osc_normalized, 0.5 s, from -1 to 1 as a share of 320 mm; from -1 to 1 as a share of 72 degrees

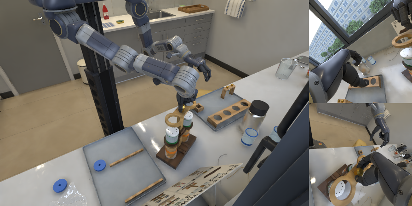R 591 -46 308, 0 -1 -100, -38 93 -1, 23, tips 15 27 125, 24 64 126, 6 66 125, -10 41 65, -21 39 59. L 542 201 311, 42 -1 -91, -91 2 -43, 72, tips 15 -3 125, 24 -90 125, 6 -90 125, -10 -40 66, -22 -39 59. Base. Camera 872 -546 800, -51 58 -64, 76 65 -1

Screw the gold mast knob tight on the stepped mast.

[-0.002, 0.000, -0.003, 0.004, -0.003, -0.617, 0.83, 0.000, 0.003, -0.002, 0.000, 0.001, -0.003, 0.000, 0.000, 0.000, 0.000, 0.000, -0.012, -0.001, 0.000, -0.007, 0.000, 0.000, 0.000, 0.000, 0.000, 0.000, -0.52, 0.000, 0.000, 0.000, 0.000, 0.000, 0.000, 0.000, 0.000, 0.000, 0.000, 0.000, 0.000, 0.000, 0.000, 0.000, 0.000, 0.000, 0.000]
